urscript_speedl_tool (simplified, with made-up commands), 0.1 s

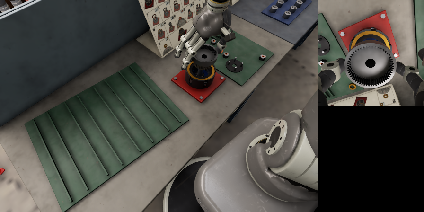R 159 505 519, 0 100 0, -94 0 -33, 87, tips 0 -57 176, 30 94 176, 0 53 178, -30 95 176. Base. Camera 670, -2 86 50, 100 2 0

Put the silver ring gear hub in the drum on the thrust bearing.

speedl(in_tool([-0.003, -0.001, 0.092, 0.00, 0.00, 0.00]), a=5)
rq_move(134)
set_thumb([0.000, 0.000, 0.000])
set_index([0.000, 0.000, 0.000])
set_middle([0.000, 0.000, 0.000])
set_ring([0.000, 0.000, 0.000])
set_base([0.000, 0.000, 0.00])
